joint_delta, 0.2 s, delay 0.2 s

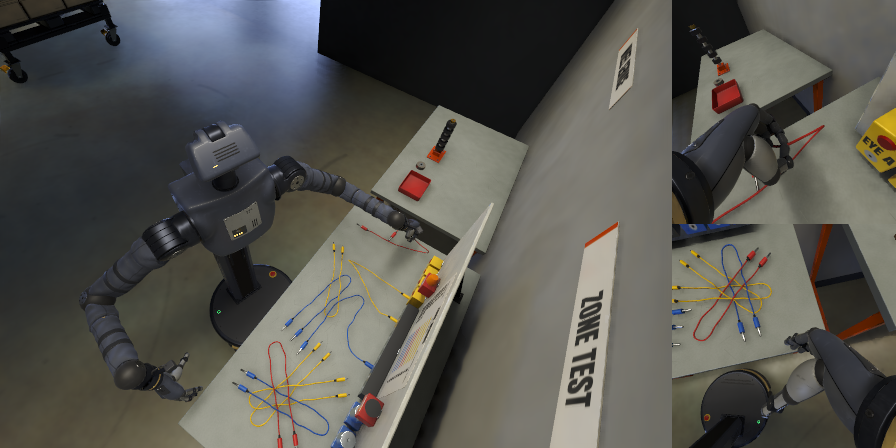R joints -25 50 29 116 74 -85 35, 346 -385 137, -28 58 -77, 85 -23 -48, 96, tips 15 -12 123, 21 106 124, 4 106 125, -13 107 122, -28 104 102. L joints 1 49 10 89 10 -78 98, 472 646 104, 37 5 -93, 12 -99 -1, 0, tips 18 -37 107, 19 -50 108, 6 -45 63, -10 -43 56, -22 -42 51. Torso joints 814. Base. Camera 712 -247 1311, -36 45 -82, 67 74 11

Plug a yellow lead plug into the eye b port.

Rt500500500i500500500m500500500r500500500l500500500 L575457431365458566489501t501487492i502512492m500501501r500500500l501501501
